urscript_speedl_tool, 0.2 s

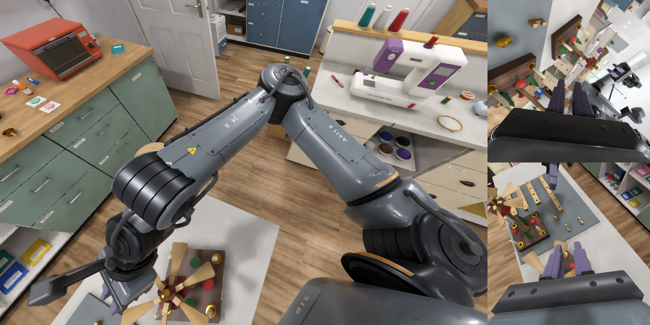R -249 405 -65, -48 72 -50, -72 -1 69, 23. L -446 510 -328, 77 32 56, -4 -84 54, 19. Base. Camera 719, 0 86 51, 100 0 0

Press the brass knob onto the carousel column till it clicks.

speedl(in_tool([0.000, 0.000, 0.000, 0.00, 0.00, 0.00]), a=5) # right
rq_move(193) # right
speedl(in_tool([-0.011, -0.012, 0.002, 0.24, 0.13, 0.53]), a=5) # left
rq_move(159) # left
set_base([0.000, 0.000, 0.00])
